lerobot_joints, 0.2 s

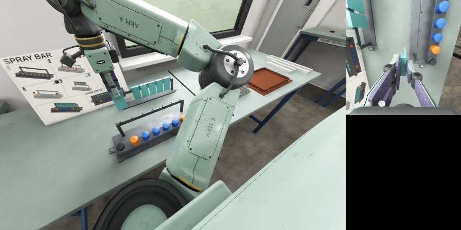R joints 65 115 -60 104 -57 109 -38, 619 -31 202, 1 -1 -100, -100 1 -1, 11. Torso joints 584. Base. Camera 224 -39 452, 58 -34 -74, -50 -87 0
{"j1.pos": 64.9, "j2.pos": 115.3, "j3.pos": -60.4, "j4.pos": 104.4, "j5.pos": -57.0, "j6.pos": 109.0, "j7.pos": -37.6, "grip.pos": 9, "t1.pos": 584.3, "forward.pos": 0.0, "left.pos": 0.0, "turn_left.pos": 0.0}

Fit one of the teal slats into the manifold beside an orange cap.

{"j1.pos": 69.2, "j2.pos": 114.1, "j3.pos": -56.7, "j4.pos": 112.4, "j5.pos": -53.3, "j6.pos": 108.0, "j7.pos": -33.0, "grip.pos": 0, "t1.pos": 584.2, "forward.pos": -0.1, "left.pos": -0.1, "turn_left.pos": 0.0}
